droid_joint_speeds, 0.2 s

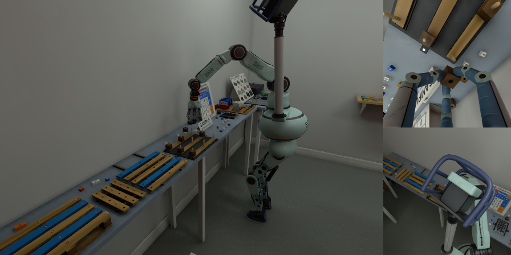R joints -41 44 81 -6 49 40, 437 387 908, 1 1 -100, 100 8 1, 24, tips 0 -15 144, 21 10 146, -19 9 146. Torso joints 291. Base. Camera -328 1642 1433, 49 -79 -37, -85 -53 -2

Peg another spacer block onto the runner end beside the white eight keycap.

[-0.09, 0.20, -0.34, 0.02, 0.14, 0.36, 0.94, 0.000, -0.006, -0.003, 0.000, 0.000, 0.000, 0.000, 0.006, 0.000, 0.000, 0.000, 0.000, 0.00]
